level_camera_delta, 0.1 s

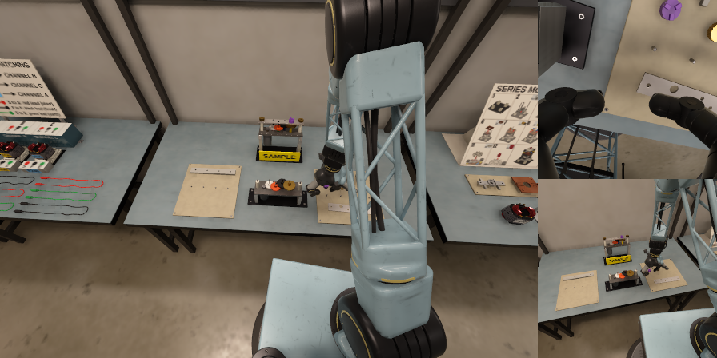R 242 823 501, 5 100 1, 98 -5 20, 41, tips 0 -34 158, 30 122 159, 0 31 160, -30 122 160. Base. Camera 1791, 0 82 57, 100 0 0

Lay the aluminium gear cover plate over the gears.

R518503495500531500500t500500501i500503497m500500500r500504496
